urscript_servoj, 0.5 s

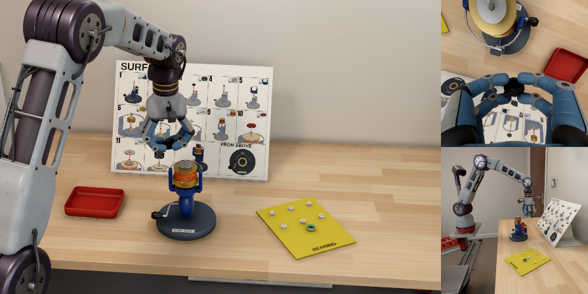R joints 20 29 91 0 59 -129, 856 -201 154, 0 0 -100, -33 95 0, 12, tips 18 -15 130, 18 12 130, -18 12 130, -18 -13 130. Torso joints 334. Camera -517 -414 952, 87 5 -50, 7 -100 1
servoj([0.3518, 0.5131, 1.5966, 0.0018, 1.0358, -2.2562])
rq_move(232)
set_thumb([0.018, -0.015, 0.130])
set_index([0.018, 0.012, 0.130])
set_middle([-0.018, 0.012, 0.130])
set_ring([-0.018, -0.013, 0.130])
set_torso([0.334])

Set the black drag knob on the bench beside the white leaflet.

servoj([0.2799, 0.7131, 1.5397, 0.0079, 0.8929, -1.6142])
rq_move(255)
set_thumb([0.018, -0.011, 0.128])
set_index([0.018, 0.005, 0.127])
set_middle([-0.018, 0.008, 0.128])
set_ring([-0.018, -0.007, 0.128])
